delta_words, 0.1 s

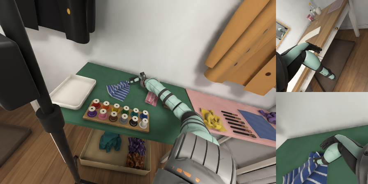R 58 450 650, -85 50 14, 25 16 95, 42, tips 13 12 105, 17 66 105, 4 67 105. L -542 333 33, 0 100 0, 89 0 -45, 81, tips 13 10 103, 18 -89 104, 3 -89 105. Base. Head -55 30. Camera 501, 17 63 76, 97 -26 0

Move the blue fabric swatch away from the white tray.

R left 2 up 12 near 3 tipnear 2 cw 2 tipright 4t500500500i500500500m500500500 L right 0 B500500500
